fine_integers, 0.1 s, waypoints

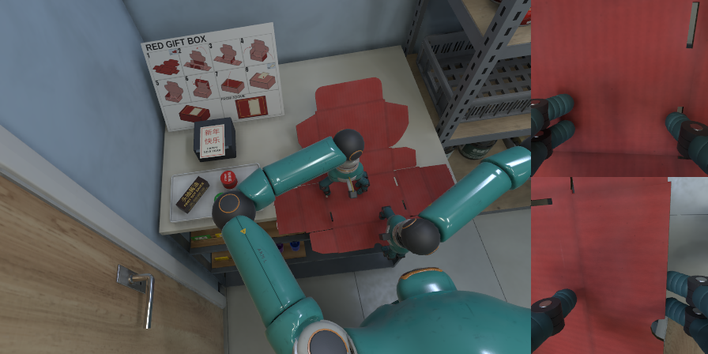R 332 11 15, 37 3 -93, -93 -4 -37, 66, tips 0 -43 145, 12 41 147, -12 41 146. L 471 98 18, 0 -3 -100, -1 100 -3, 72, tips 0 45 145, 12 -44 147, -12 -43 147. Base. Camera 42 249 929, 48 7 -87, -8 -99 -12
33196,1118,1472,-20528,19622,-3616,6641,0,-4266,14536,1152,4094,14675,-1151,4075,14642,47097,9791,1813,-106,31385,-541,7155,0,4517,14539,1152,-4351,14678,-1151,-4346,14683,0,0,0

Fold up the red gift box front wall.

34132,1132,2527,-20663,19764,-3359,6690,0,-4238,14534,1152,4126,14677,-1151,4077,14635,47079,9840,684,-154,31461,-143,7505,0,4575,14572,1151,-4843,14775,-1151,-4829,14774,-17,20,1
